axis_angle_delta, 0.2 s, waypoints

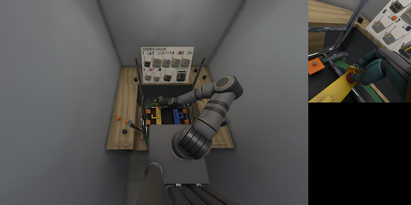R 407 122 134, -5 27 -96, 95 32 4, 11, tips 13 26 104, 20 50 105, 5 50 105. Base. Head 0 62. Camera 4 158 914, 47 0 -88, 0 -100 0

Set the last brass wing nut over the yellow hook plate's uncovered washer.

position: 0.0 0.0 -0.4; gripper: 0.0; thumb: 0.1 0.9 -0.2; index: -0.1 -0.6 -0.2; middle: 0.0 -0.4 -0.2
base: 0.0 0.0 0.0
